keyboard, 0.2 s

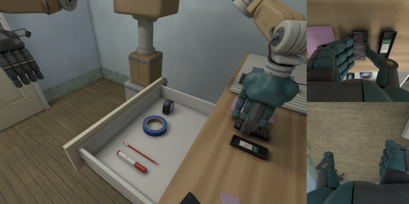R -605 315 628, 0 100 0, 84 0 -54, 156, tips 0 -96 181, 43 93 184, 14 93 184, -14 93 184, -43 93 184. L 325 352 368, -1 100 0, -57 -1 -82, 38, tips 0 39 180, 43 -24 183, 14 -24 183, -14 -24 183, -43 -24 183. Camera 522, 1 60 80, 100 -2 0

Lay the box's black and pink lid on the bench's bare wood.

R> w1 L> f1 w1 x15
